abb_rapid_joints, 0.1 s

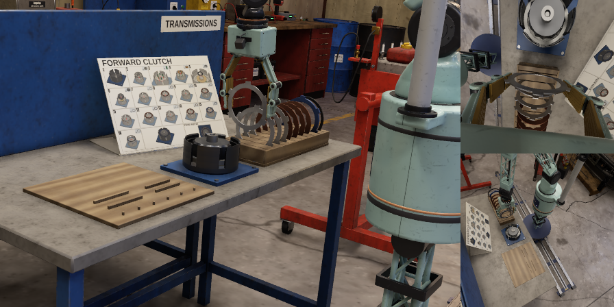R joints -13 34 138 -29 10 -49, 528 81 152, 0 -9 -100, 100 0 0, 138. Torso joints 241. Camera -522 1673 535, 55 -79 -27, -81 -59 8
MoveAbsJ [-12.6,34.5,137.9,-29.4,10.1,-48.6], vmax, fine, tool0;
g_MoveTo 138.5;
Set_torso [240.7];

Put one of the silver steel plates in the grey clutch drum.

MoveAbsJ [-15.2,34.6,137.3,-37.0,12.6,-38.6], vmax, fine, tool0;
g_MoveTo 130.0;
